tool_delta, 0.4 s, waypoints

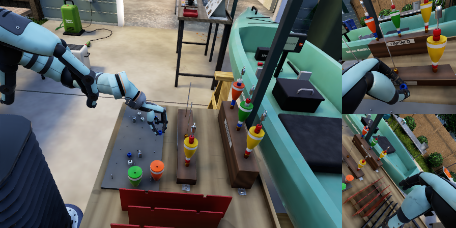R -141 170 231, 0 100 0, 99 0 14, 81, tips 13 -10 103, 18 89 104, 3 90 105. L 0 521 545, 23 86 -44, -88 0 -47, 4, tips 13 -28 104, 13 -51 105, 6 -37 56. Base. Camera 616, 5 63 77, 100 -7 0

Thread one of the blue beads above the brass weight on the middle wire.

R499500500500500500500 L537441425501500499496t500495499i500504499m500500501 B500500500
